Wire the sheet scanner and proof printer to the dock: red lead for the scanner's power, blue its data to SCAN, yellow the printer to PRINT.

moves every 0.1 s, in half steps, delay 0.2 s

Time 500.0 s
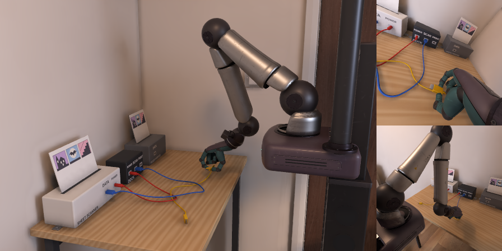C514 R518631585479598492426489566003t517535605i519561607m507545563r490543556l478542551e523502569

R472498557526552515500
R469498561523554514500
R464498565521556515500
R462498570517560515500
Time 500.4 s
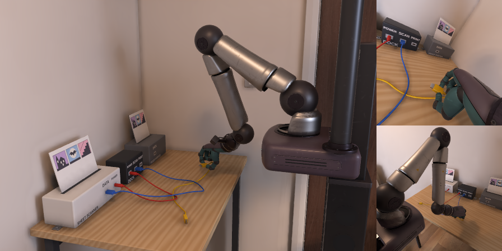C514 R513631595472595514448473581003t518535605i518561607m507545563r490543556l478542551e517507565

R456498577508562514500
R446498585500564515500
R438498591488564514500
R430498594477560512500
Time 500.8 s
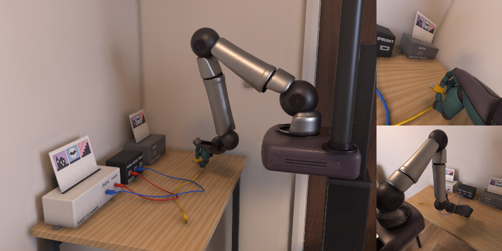C514 R507631607472591530478463590003t518535605i518561607m507545563r490543556l478542550e514510561

R428498588468552511500
R429496579463542509500
R435496568464532506500
R439496556467524505500
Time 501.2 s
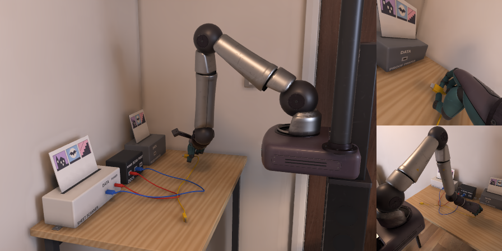C514 R496631622476593528510474596003t518535605i518561607m507545563r490543556l478542550e516506562

R446496546471518503500
R451498540476514504500
R462498533481512501500
R472498527486510502500
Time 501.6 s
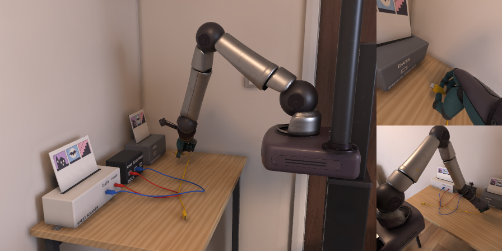C514 R486631630477596514524492597003t518535605i518561607m507545563r490543556l478542550e518505564

R481498517489506500500t502516492i503484491r499501500
Rt501511495i502488494m500501498r499501499l500501499
R497500503t501508497i501491496
Rm500500499
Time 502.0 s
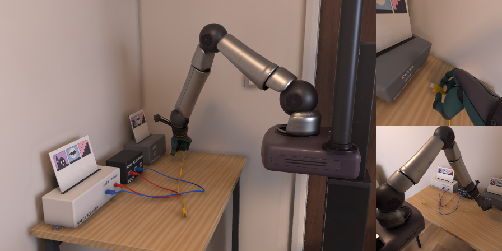C514 R482631634477597507529500596003t518535605i519561607m507545563r490543556l478542550e521506571

Ri502491495m500500501l500499501
hold
hold
hold
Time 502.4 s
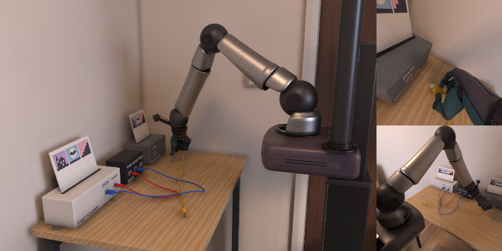C514 R481631634477597507529500596005t518534606i518561607m507545562r489543555l478542550e522506572

R502498499
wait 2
R485502506501494497500
R470508510502490495500
R453514517503484492500
R445516518502482490500
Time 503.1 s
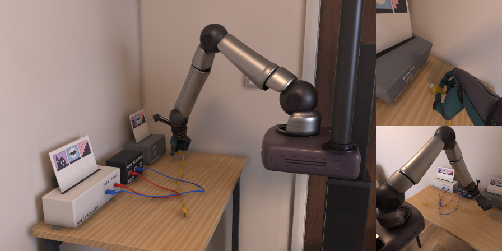C514 R481631635477597507528500596005t518534606i518561607m506546562r489543555l477542551e521506572

R447512518503482492500
R454508515502486495500
R465504510
R475500508502496499500
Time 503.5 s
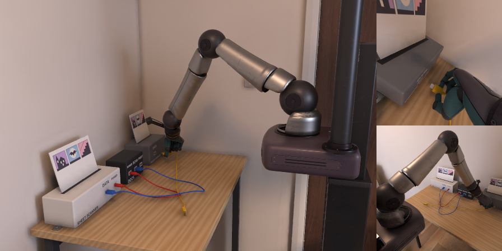C514 R473634637481598506520498598005t518534606i518561607m506546562r489543555l477542551e520512575

R483500505
R489500505
R493498505
R499498507501502502500
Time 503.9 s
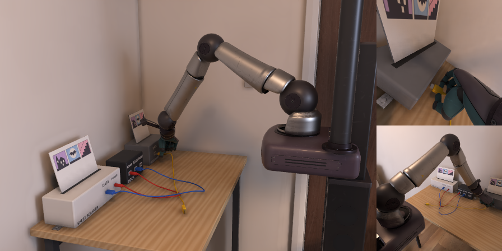C514 R468634639482598506516497599005t518534606i518561607m506546562r489543555l477542551e519514577

R497498503502510504500
R496498500503520507500
R490496496503528514500
R482496494507534521500t502511494i501491495r500500501
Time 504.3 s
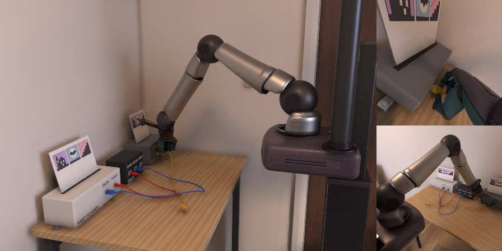C514 R467634640482598507517496598005t518533606i519561607m506546562r489543555l477542551e519515577

R479494496507532521500t503513493i502489494e477516475
R476494499505526517500t504516491i503487492l501500500
R474492500505518511500t505518490i503485491
R473494503502512506500t504520489i503481489
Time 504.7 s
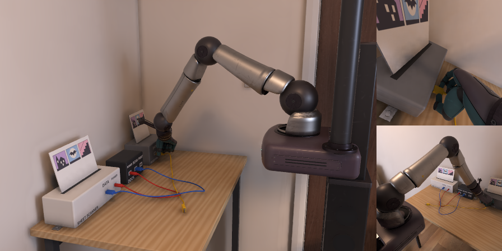C514 R465634639475596513533496594005t516534606i518561607m506546562r489543556l477542551e517517575

R476492504502506504500t505522488i502479487
R476492504
hold
Rt508521488
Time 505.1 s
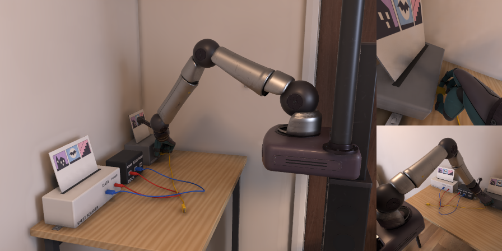C514 R463634640472595517542496591004t513535605i518561607m506546562r490543556l478542551e515519573

hold
hold
hold
R481494501
R477494503
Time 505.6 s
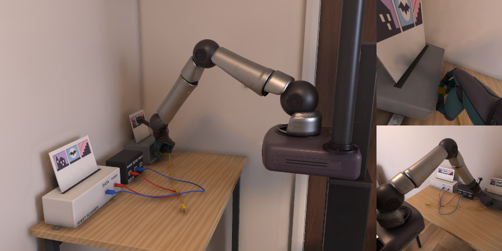C514 R463634640472595517542497591004t511535605i518561608m506546562r490543556l478542551e515519574

hold
R481494501
hold
hold
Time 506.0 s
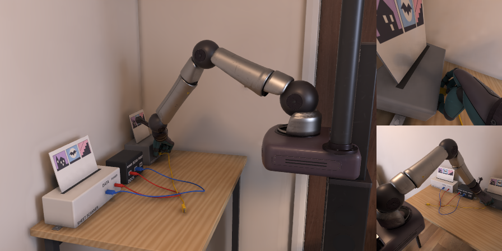C514 R462634640472595517542496590003t512536605i518561608m506546562r490543556l478542551e515520574

hold
R490496502501490502500
R496496502501482502500
R503496501500476500500
R509498501500474500500
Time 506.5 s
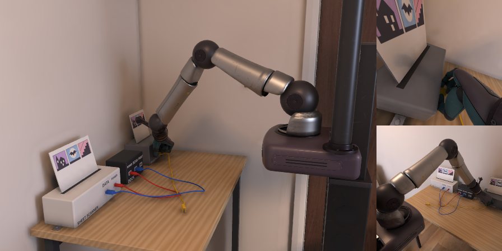C514 R462634640472594517541496591003t511536605i518561608m506546562r490543556l478542551e515520574

R509498501
R506498500500488500500
hold
hold
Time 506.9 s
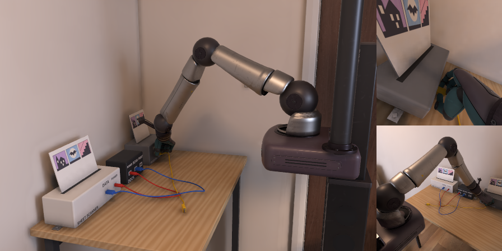C514 R463634640470594514530496595003t515535605i518561607m506546562r490543556l478542551e515517573

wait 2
Rt505518490i504482490r500500499
R503498501t504516491i503484491m500499501r500499500
R501498502t504508496i502492495m500499505r500500503l500499501
R507486495t503498501i500501499m500499508r500500506l501498505
